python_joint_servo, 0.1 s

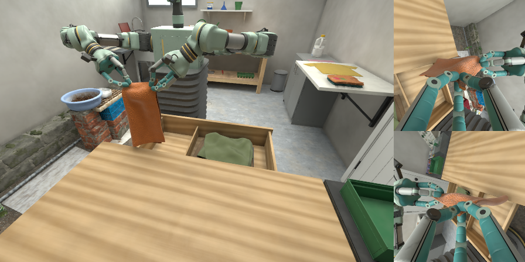R joints 100 39 -91 95 -72 50 -37, 573 -22 1126, 21 80 -57, -23 -52 -82, 0, tips 0 -4 145, 8 -2 146, -5 9 147. L joints 101 45 -89 96 -79 60 -39, 573 86 1126, 25 -72 -65, 25 -60 76, 2, tips 0 8 147, 9 -4 148, -7 -7 148. Torso joints 360. Base. Camera 1144 382 1358, -80 -19 -57, -24 97 1
right.servo_j([1.742, 0.681, -1.583, 1.656, -1.261, 0.876, -0.641])
right.gripper.move(0.000)
right.move_thumb(0.000, -0.004, 0.145)
right.move_index(0.008, -0.002, 0.146)
right.move_middle(-0.005, 0.009, 0.147)
left.servo_j([1.762, 0.782, -1.548, 1.671, -1.371, 1.052, -0.681])
left.gripper.move(0.002)
left.move_thumb(0.000, 0.008, 0.147)
left.move_index(0.009, -0.004, 0.148)
left.move_middle(-0.007, -0.007, 0.148)
torso.move(0.360)
base.move(0.000, 0.000, 0.000)

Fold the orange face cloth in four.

right.servo_j([1.757, 0.686, -1.582, 1.671, -1.261, 0.883, -0.619])
right.gripper.move(0.047)
right.move_thumb(0.000, 0.024, 0.123)
right.move_index(-0.030, -0.017, 0.109)
right.move_middle(0.031, -0.018, 0.108)
left.servo_j([1.777, 0.789, -1.545, 1.687, -1.368, 1.066, -0.667])
left.gripper.move(0.048)
left.move_thumb(0.000, -0.025, 0.122)
left.move_index(-0.031, 0.017, 0.108)
left.move_middle(0.030, 0.018, 0.108)
